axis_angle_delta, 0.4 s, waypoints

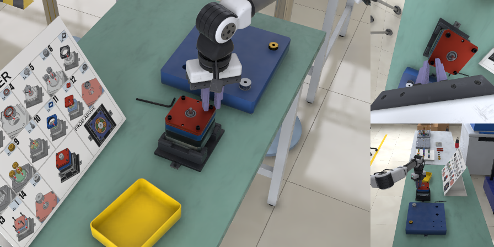R 680 208 116, 0 1 -100, 64 76 1, 17. Camera 203 979 1024, 39 -55 -73, -81 -59 1

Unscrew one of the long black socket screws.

position: 0.0 0.0 0.1; rotation: 0.00 0.01 -1.00 44.0; gripper: 0.0
